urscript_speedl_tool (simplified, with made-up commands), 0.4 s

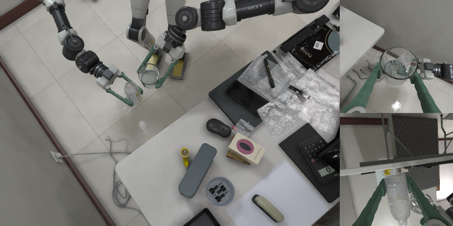R -210 960 400, 79 17 -59, 59 4 81, 49. L -132 850 432, -58 62 -52, -76 -20 62, 71. Camera 985, -7 94 32, 100 7 0

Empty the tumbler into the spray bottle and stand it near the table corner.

right: speedl(in_tool([-0.004, -0.018, 0.017, 0.03, -0.16, -0.15]), a=5)
right: rq_move(160)
left: speedl(in_tool([-0.056, 0.133, -0.049, -0.63, -0.12, 0.29]), a=5)
left: rq_move(111)
